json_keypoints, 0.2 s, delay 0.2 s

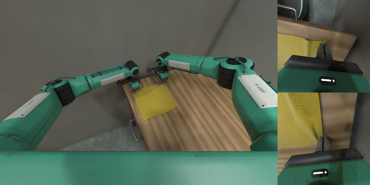R 710 -155 820, -4 -2 -100, 92 40 -4, 3. L 630 36 818, -4 -2 -100, 92 39 -5, 7. Base. Head 0 54. Camera 130 0 1510, 58 0 -82, 0 -100 0
{"right": {"points": [714.7, -151.9, 939.4, 699.7, -159.2, 820.0, 721.2, -150.0, 819.0]}, "left": {"points": [634.8, 38.2, 937.8, 642.2, 41.0, 817.3, 617.1, 30.3, 818.6]}, "base": [0.0, 0.0, 0.000], "head": [0.002, 0.950]}

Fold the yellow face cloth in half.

{"right": {"points": [706.7, -156.3, 955.1, 696.9, -161.0, 835.1, 715.3, -153.0, 835.0]}, "left": {"points": [625.6, 34.2, 952.8, 635.0, 37.8, 832.7, 614.7, 29.2, 832.9]}}
